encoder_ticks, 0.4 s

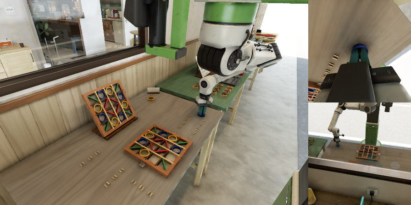R joints 112 86 -130 94 -100 51 -148, 469 -379 16, 0 0 -100, -70 -71 0, 11. Torso joints 526. Base. Camera 175 571 650, 51 -70 -51, -80 -60 2
3321,3021,568,3123,915,2626,364,11,526,0,0,2048

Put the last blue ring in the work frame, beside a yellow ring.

3328,3056,581,3160,932,2638,375,14,526,0,0,2048
